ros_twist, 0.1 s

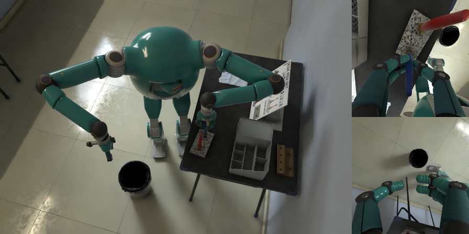R 425 -303 846, 0 0 -100, -99 -13 0, 21, tips 0 -20 129, 12 19 130, -12 18 130. L 337 180 862, -1 0 -100, -8 -100 0, 5, tips 0 12 145, 12 -10 147, -12 -10 146. Base. Camera 1070 -5 2178, -52 3 -85, 9 100 -2

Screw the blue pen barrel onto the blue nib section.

right_twist: {linear: {x: 0.000, y: 0.000, z: 0.000}, angular: {x: 0.00, y: 0.00, z: 0.00}}
right_gripper: {position: 0.021}
right_thumb: {thumb_x: 0.000, thumb_y: 0.000, thumb_z: 0.000}
right_index: {index_x: 0.000, index_y: 0.000, index_z: 0.000}
right_middle: {middle_x: 0.000, middle_y: 0.000, middle_z: 0.000}
left_twist: {linear: {x: -0.014, y: 0.008, z: 0.000}, angular: {x: 0.00, y: 0.00, z: -2.09}}
left_gripper: {position: 0.000}
left_thumb: {thumb_x: 0.000, thumb_y: 0.000, thumb_z: 0.000}
left_index: {index_x: 0.000, index_y: 0.000, index_z: 0.000}
left_middle: {middle_x: 0.000, middle_y: 0.000, middle_z: 0.000}
cmd_vel: {linear: {x: 0.000, y: 0.000}, angular: {z: 0.00}}
